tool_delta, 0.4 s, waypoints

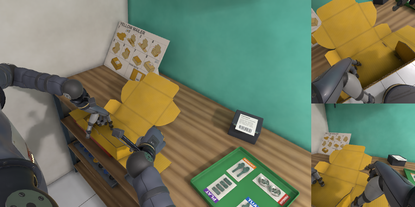R -10 578 535, -28 75 59, 66 -30 69, 72, tips 15 -12 123, 15 106 124, 6 44 75, -10 41 67, -22 39 59. L -196 652 630, -3 94 -34, -69 -26 -67, 69, tips 16 8 124, 15 -108 123, 6 -44 74, -10 -40 66, -21 -39 60. Base. Camera 1501, 4 61 79, 100 -6 0

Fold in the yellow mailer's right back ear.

R484506495527501522501t501500500i500500500m500500500r500500500l500500500 L496503512493500498485t500499500i499517504m500500500r500500499l500500499 B500500500
